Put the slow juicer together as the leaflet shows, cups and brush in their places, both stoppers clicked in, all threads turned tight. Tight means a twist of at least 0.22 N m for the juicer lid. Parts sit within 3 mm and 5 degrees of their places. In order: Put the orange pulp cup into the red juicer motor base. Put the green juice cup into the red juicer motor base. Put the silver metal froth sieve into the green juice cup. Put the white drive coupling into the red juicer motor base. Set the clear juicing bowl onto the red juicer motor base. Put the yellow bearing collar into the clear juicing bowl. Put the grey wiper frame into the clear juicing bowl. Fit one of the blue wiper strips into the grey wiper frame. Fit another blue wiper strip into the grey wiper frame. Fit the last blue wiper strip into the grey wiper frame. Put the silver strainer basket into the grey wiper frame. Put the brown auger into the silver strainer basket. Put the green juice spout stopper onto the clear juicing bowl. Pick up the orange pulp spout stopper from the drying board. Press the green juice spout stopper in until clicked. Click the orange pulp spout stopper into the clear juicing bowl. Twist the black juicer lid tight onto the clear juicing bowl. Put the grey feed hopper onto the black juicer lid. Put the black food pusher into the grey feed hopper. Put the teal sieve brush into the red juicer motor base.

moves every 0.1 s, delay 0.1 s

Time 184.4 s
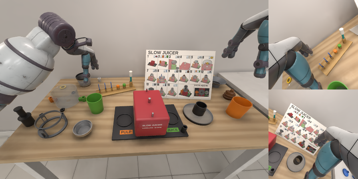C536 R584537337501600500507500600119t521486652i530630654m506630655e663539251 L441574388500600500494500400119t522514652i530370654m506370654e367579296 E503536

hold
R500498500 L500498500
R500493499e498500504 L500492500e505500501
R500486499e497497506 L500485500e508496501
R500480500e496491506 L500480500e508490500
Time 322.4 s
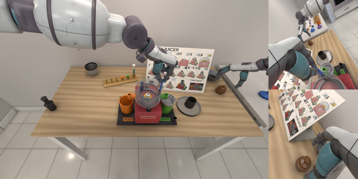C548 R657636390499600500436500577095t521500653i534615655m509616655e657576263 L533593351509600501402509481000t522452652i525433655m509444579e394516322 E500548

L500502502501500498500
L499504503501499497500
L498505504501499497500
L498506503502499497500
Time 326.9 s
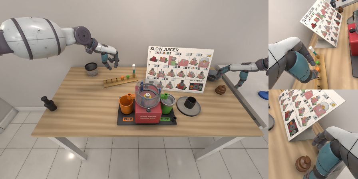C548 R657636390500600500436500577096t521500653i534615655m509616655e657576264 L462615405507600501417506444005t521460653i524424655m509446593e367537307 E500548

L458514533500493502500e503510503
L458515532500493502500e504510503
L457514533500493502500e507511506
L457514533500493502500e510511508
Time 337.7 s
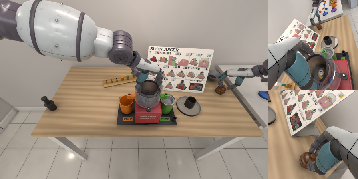C548 R658645389500600500436500577028t521533653i534581655m509581655e656579262 L517605351502600500413502450093t522496653i534383655m509383654e386514317 E500548

Rt500503500i500496500m500496500 Lt500494500i499503500m500503500
Rt500504500i500496500m500495500 Lt501500500i500501500m500501500
Rt499502500i500496500m500496500 Lt500501500i500499500m500499500
Rt499504500i500495500m500495500 Lm500499500
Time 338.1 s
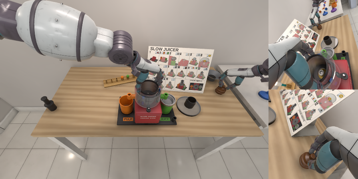C548 R658645389500600500436500577019t522538653i534577655m509576654e656579262 L517605351502600500413502450094t522497653i534382655m509382654e386514317 E500548

Ri500496500m500495500 Lt500501500i500499500m500499500
Rt500504500i500495500m500496500 Lt500502500i500498500m500498500
Rt500504500i500495500m500495500 Lt500507500i500496500m500494500
Rt500499500i500501500m500495500 Lt500511500i500495500m500493500
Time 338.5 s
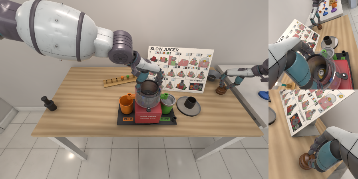C548 R658645389500600500436500577011t521541653i534572655m509571654e656579263 L517605351502600500413502450095t522497653i534381655m509381654e386514317 E500548

Ri500501500m500495500 Lt500513499i500492499m500492500
Rt500503499i499497499m500501500 Lt500516498i500490499m500492500
R500501500t501509498i499494499m500499499 Lt499518497i500489498m500491500
Rt501514497i499492498m500497498 Lt499520496i500487497m500490499
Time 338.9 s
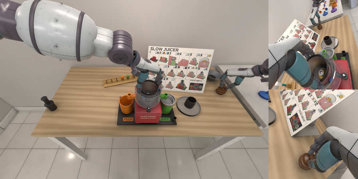C548 R658645389500600500436500577009t521540653i534572655m509567654e656579263 L517604352503600500413502450095t522496655i533381656m509380655e386514317 E500548

Rm500496498 Lt499522495i500486496
Rt501510498m500497499 Lt500512498i500491498m500499500
Rt502511497i498492497m500497499 Lt500503499i500495499m500504500
Rt502509497i498493497m500498499 Lt500497500i500498499m500507500
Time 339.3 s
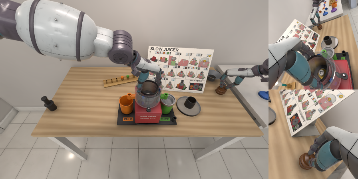C548 R658645389500600500436500577006t521543653i534571655m509566653e656579263 L517604351502600500413502450094t522496656i533382657m509380655e386514317 E500548

R500495500t502511497i498492498 L500496500t500496500i500498499
R500483500 L500485500t500495500i500500499
R496471499500499500500i498491497 L499479503500498500500t500496500
R488465496t502512496i498490496m499497498e504493498 L496484508500495500500t499512498i500497499m500494500e500488496
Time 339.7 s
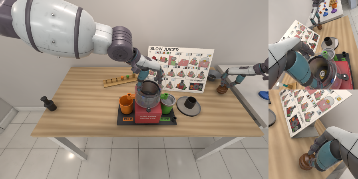C548 R657640388500600500436500577005t521543653i534572656m509566653e656578262 L517600351502600500413502450088t522492656i533382656m509386655e385513316 E500548

R475467492500498500500t502513496e510484489 L492492517500490500500
R462473489500497500500 L489497526500485501500
R454477487499497500500t503512496 L486502532499482501500t500504499
R450476487500496501500 L486501535500481500500m500499500e501501501
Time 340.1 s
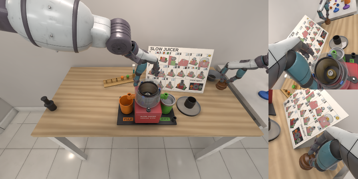C548 R645627385501600500433500574004t520544653i534571655m508565652e660572258 L513597360502600499423501436106t521505654i533378655m509379655e385510316 E500548

R450476486500496501500 L485504535501481500500e503501502
R450477485500496501500 L486507534501481501500e504504504
R450477486499496501500 L486511534500480501500e507507507
R450477487499496501500 L486514535500480501500e510508508
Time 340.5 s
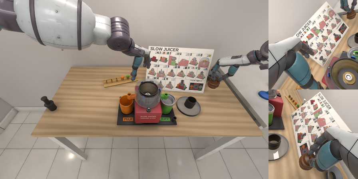C548 R623617379501600501429500571004t520544652i534571655m508565652e663568253 L507600375502600499445500417107t521506653i533378655m509379655e386511317 E500548

R450477487500496501500t504512497i498489496m500499500 L485517536501481501500e509510508
R450477486500496501500 L485521535501481501500e510513509
R450476486499496501500 L485521534501481501500e513513510
R450475487500496501500 L485520535501480501500e514513510
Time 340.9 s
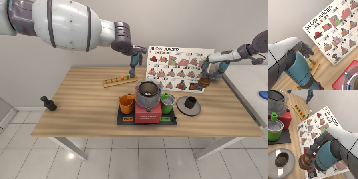C548 R602607373501600501425500566004t520544653i535571655m508565653e663567254 L500607390501600498471499404107t521506653i533378655m509379655e390516320 E500548

R450478486500496501500 L485522535501480501500e516515511
R450477486500497501500 L486522535501481501500e517515511
R450477486499497501500 L486522535501481501500e519514511
R450476487499496500500 L486521534502480501500e520516511
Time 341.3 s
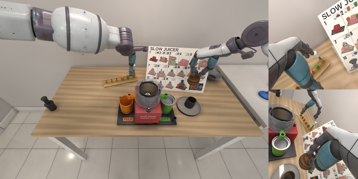C548 R580597367500600501422500563004t520544653i535571655m508565653e661567260 L494616405501600498499498400107t521506653i533378655m509379655e397522324 E500548

R451476487500496500500 L486520534502481501500e522516511
R450478486500496501500 L486522533501482501500e523517511
R449479485500496501500 L489526528501485501500e522520510
R448483485499496500500t505512497i496488496 L492536518501489501500e520524509
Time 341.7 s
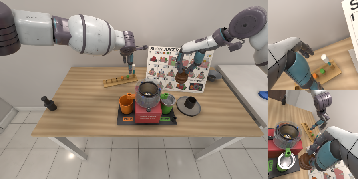C548 R558588362500600501419500558004t520544653i535571655m508565653e656569270 L488625419501600499527499404107t521506653i533378655m509379655e406528329 E500548

R447487486500496500500 L495536510501494501500e514522506
R446492485500496501500 L498532504e508520503
R447496485500496501500 L500522501e504513501
R449500485500496500500 Le502504500
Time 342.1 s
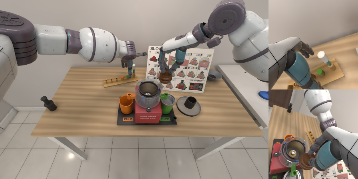C548 R535583355500600501416500554004t520544653i534572656m508565653e646572284 L486640423500600499534499406107t521506653i533378655m509379655e412538331 E500548

R459511488500496500500t505512496m501500500 L500502499501500500500
R474525492
R488533496
R496530499
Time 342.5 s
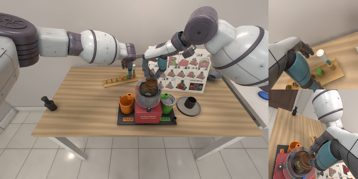C548 R520591351501600500413501550004t521544653i534572656m509565653e638577293 L486641423500600500534500406107t521506653i533378655m509379655e413540332 E500548

R500520500
R500508500500500501500
R500501500
hold
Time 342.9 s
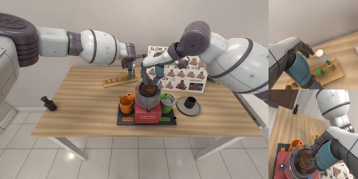C548 R520598351500600500413500550004t521544653i534572656m509565653e637581291 L486641423500600500534500406107t521506653i533378655m509379655e412540332 E500548

Ri498488495m500501501
hold
hold
Ri497487495 L501500499
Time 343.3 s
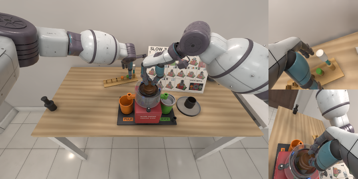C548 R520598351500600500413500550004t521544653i534572655m509566653e637581291 L486641423500600500534500406107t521506653i533378655m509379655e412540332 E500548

hold
hold
hold
R500504500500500501500 L500502500t500497500i500501499m500503500
R500508500501500502500 L500504500t500494500i500505499m500507500
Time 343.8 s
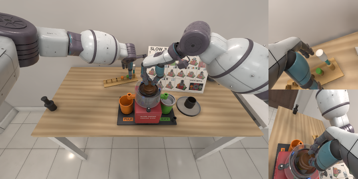C548 R520598351500600500413500550004t521544653i534572655m509565653e637581291 L486641423500600500534500406107t521506653i533378655m509379655e412540332 E500548

R500510500501500503500 L500505500t500491500i500508500m500510500
R501510500501500503500 L501503500t500490500i501509500m500511500
R501510501501500502500 L500503500t500489500i501510500m500511500
R500511500501500502500 L500504500t500490500i500510500m500511500
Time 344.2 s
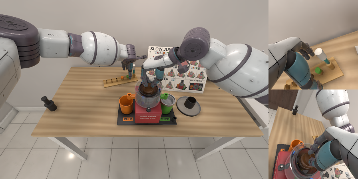C548 R520602351496600501413496550004t521544653i534572655m509565653e639584287 L486643423500600500534500406089t521497654i533386655m509389655e413541332 E500548

R499511500 L499505500t500490500i500511500m500511500
R500511500 L500505500t500491500i500511500m500511500
R500511500 L500506500t500491500i500511500m500511500
R500510500 L500509499t500491500i500511500m500511500
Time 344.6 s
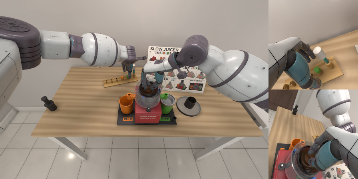C548 R520606352494600502413494550004t521544653i534572655m509565653e640586285 L486645423500600500534500406063t521484654i534400655m509403655e413542332 E500548

R500506500 L500513499t500491500i500511500m500505500e503505501
R500502500 L500514500t500490500i500505500m500505500e504506501
L500509500t500497500i500505500m500504500e503505501
L500503500t500496500
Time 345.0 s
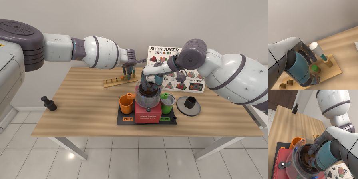C548 R520609352494600502413494550004t521544653i534572655m509566653e640587284 L486650423500600500534500406041t521473654i534413655m509412655e414544332 E500548

Lm500501500
L500500500t500493498i500504499m500503499
R500501500t503509497i498490496 Lt500497500i500502500m500502500
Rt501503499i499497499 Lt500495500i500505500m500505500
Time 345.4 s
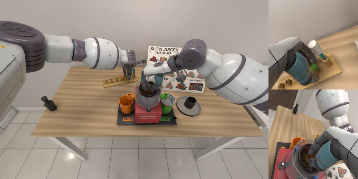C548 R520609352494600502413494550004t521544653i534572655m509566653e640587284 L486650423500600500534500406033t521469653i534416655m509416654e414545332 E500548

Rt500499500i500501500
Rm500501500 Lt500496500i500505500m500505500
Rt500499500i500501500m500502500 Lt500496500i500505500m500505500
Lt500496500i500505500m500505500
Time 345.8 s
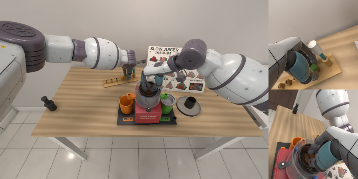C548 R520609352494600502413494550007t521543653i535574655m509566653e640587284 L486651423500600500534500406023t522464653i534421655m509421654e414545332 E500548

Rt500497500i500503500m500505501 Lt500496500i500505500m500505500
Rt501493500i499507499m500511501 Lt500495500i499500500m501505500
Rt501491500i499509499m500517501 Lt500498500i500499500m501500500
Rt500494500i499506499m500514500 Lt500495499i499504499m500502499
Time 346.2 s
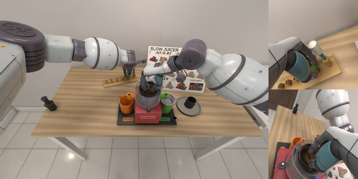C548 R520609352494600502413494550014t521540653i534577655m509571654e640587284 L486650423500600500534500406014t522460654i534425655m509426655e414545332 E500548

Rt500498500i500502500m500506500 Lt500492497i499507498m499504497
Ri500499500m500500501 Lt500491497i499507498m499506497
R500498500 L500498500t501491497i499507498m500506497
R500489500 L500489500m500506498
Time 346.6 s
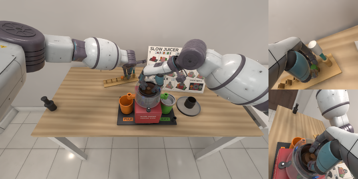C548 R520609352494600502413494550028t521534653i534582654m509583654e640587284 L486650423500600500534500406013t521459653i534426655m509426654e414545332 E500548

R501479500m500499500 L500477500
R503474499e503485506 L500463500t501490498e493477498
R509475498500501500500 L500454499e492471497
R524484496500503499500 L501447498t501489497e491469496
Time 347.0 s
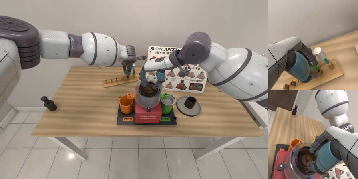C548 R520602351494600502413494550027t521534653i534581654m509582655e640584286 L486641423500600500534500406012t521459653i534426655m509427654e412540332 E500548

R539493493499504499500 L502446495499501500500t501487496i499507498e491468495
R550498491499505499500 L506451483499504500500t502486496m499506498e486468492
R555497491499506500500 L511457470500507500500i499508498
R555498490499507500500 L513467458500510500500m500507497
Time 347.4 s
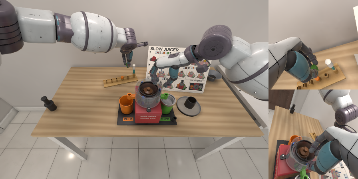C548 R535597349496600502416495555027t521534653i534581654m509582655e650577275 L488619419500600500532500405012t522459653i534426655m509427654e407526329 E500548

R555498491499507499500 L514473453499512500500e479480488
R555498491498506498500 L514477451498512500500e484479489
R555497492499506499500 L516478451498512500500e486479489
R556498492499507499500 L517479450499512500500e487484490
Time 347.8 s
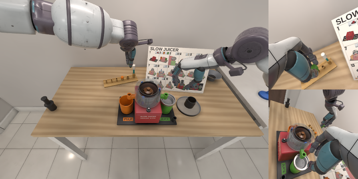C548 R559596345497600502422496563027t521534653i534581654m509582655e664565254 L493606401500600501516501401011t522458653i535426655m509428654e399516324 E500548

R556498491499507499500 L516477450499512500500e488485490
R555499490499506499500 L515478450498512500500e490484490
R555497491499506499500 L516477451499512500500e493483491
R554499491499506499500 L515484453499511500500e495488493
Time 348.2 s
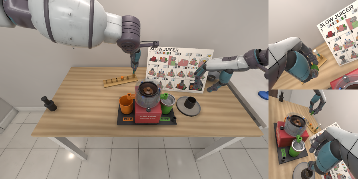C548 R583595341498600501428498570027t521534653i534581654m509582655e671548233 L500596379500600501498501400011t522458653i535426655m509428654e393509320 E500548

R552497492499506498500 L514489459499510500500e498490495
R541499493499505499500 L509500472498507500500
R529498497500504499500 L505504486499504500500
R514501499 L502506495
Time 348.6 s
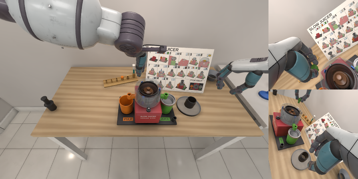C548 R604594337499600500434499576027t521534653i534581654m509582655e672531218 L506591362500600501484501401011t522458653i535426655m509428654e391505318 E500548

Lt501491498i498506498m499504499
R501500500 L501501500499500500500
L500500500
Lm500503498
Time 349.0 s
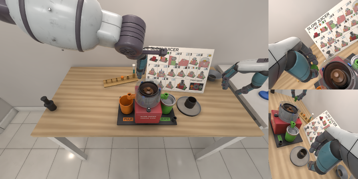C548 R608594336500600500436500577027t521534653i534581654m509582655e672529215 L506593360500600500483500401011t522459653i534426655m508428655e392506317 E500548

L500501500
L500508499
L500514499501500499500
L500515499
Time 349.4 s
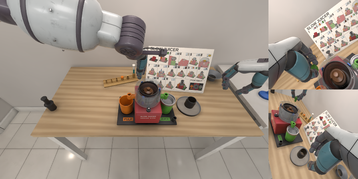C548 R608594336500600500436500577027t521534653i534581654m509582655e672529215 L506594360500600500483500401011t522459653i534426655m508428654e392506318 E500548

L500512499501500500500
L500511499501500500500e502502502
R500500500 L500510499e503503502
L502506501
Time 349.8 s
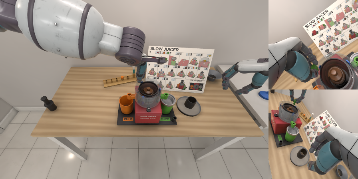C548 R608594336500600500436500577027t521534653i534581654m509582655e672529215 L506600360501600501483501401011t522459653i534426655m508428654e392510319 E500548

L502504503
L503501504
L503500503
L501495500
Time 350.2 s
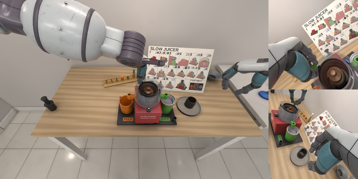C548 R608594336500600500436500577027t521534653i534581654m509582655e672529215 L507602361501600501483501401011t522459653i534426655m508428654e393511320 E500548

L500490498
L504487497
L512487496
L526491492e525491509
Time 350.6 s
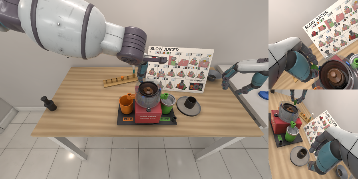C548 R608594336500600500436500577027t521534653i534581654m509582655e672529215 L508598361501600502483502401011t522459653i534426655m508428654e393509320 E500548

L540496489e539493515
L548498487e548494517
L550500485e550496516
L548500485501501500500t502489497i499508498e549499514
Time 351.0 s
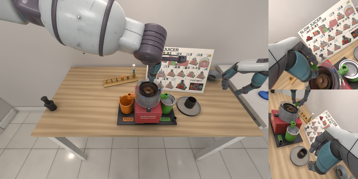C548 R608594336500600500436500577027t521534653i534581654m509582655e672529216 L523596356501600501483501401011t522459653i534426655m508428654e408507325 E500548

L542505487t502487496i498508497m500504499e544504512
L529515492t502486496i498509497e533509510
L516528495m500505498e522517508
L506530498
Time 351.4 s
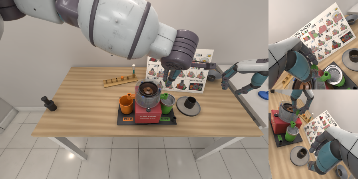C548 R608594337500600500436500577027t521534653i534581654m509582655e671529216 L541599351500600502482502402011t522458653i534426655m508428655e426508331 E500548

L501523500
L499513500t502491498i499507498m500503499
hold
L500500499t502491497
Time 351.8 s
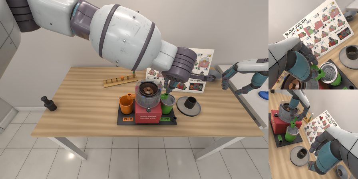C548 R608594336500600500436500577027t521534653i534581654m509582655e672529215 L542608350501600502482502402011t522458653i534426655m509428654e429514332 E500548

hold
L500501500
L500505501
L500510500
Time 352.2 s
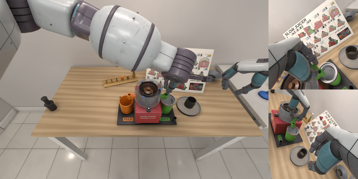C548 R608594336500600500436500577027t521534653i534581654m509582655e671529216 L542608350501600502482502402011t522458653i534426655m509428655e429515333 E500548

L500513500e501507502
L500513500e502507502
L500513500e501508502
L499512500e502506501
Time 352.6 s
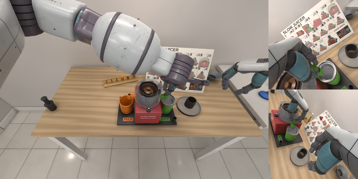C548 R608594336500600500436500577027t521534653i534581654m509582655e672529215 L542613350501600502482502402011t522458653i534426655m509428655e430517333 E500548

L500507500
hold
hold
Lt502490497i498508497
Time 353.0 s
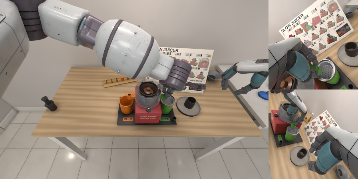C548 R608595337500600500436500577027t521534653i534581654m509582655e672529216 L542618351501600502482502402011t522458653i534426655m509428655e431520334 E500548

Rt500498500i500503500m500503499 Lt501493498i498506498m500502499
Rt500497500 Lt500498500i500502500m500501500
Rm500502500 L500499500t500501500i500499500m500499500
hold
